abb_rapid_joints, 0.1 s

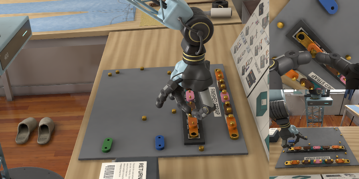R joints 43 57 41 90 -41 53 -123, 751 -196 835, -6 5 -100, -71 70 8, 6, tips 0 -17 158, 30 103 172, 0 12 160, -30 106 171. Torso joints 496. Camera 714 -1305 1512, -10 88 -47, 99 6 -9
MoveAbsJ [43.2,56.9,40.9,90.4,-40.6,53.0,-123.2], vmax, fine, tool0;
g_MoveTo 6.2;
Set_thumb [0.0,-17.0,158.3];
Set_index [30.3,103.1,172.1];
Set_middle [0.0,12.5,160.1];
Set_ring [-30.3,106.5,171.2];
Set_torso [496.4];

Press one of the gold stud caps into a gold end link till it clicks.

MoveAbsJ [42.7,57.3,40.8,89.9,-40.8,52.6,-122.9], vmax, fine, tool0;
g_MoveTo 0.0;
Set_thumb [0.0,-2.6,149.3];
Set_index [30.3,96.2,175.1];
Set_middle [0.0,-9.9,145.6];
Set_ring [-30.3,109.4,169.0];
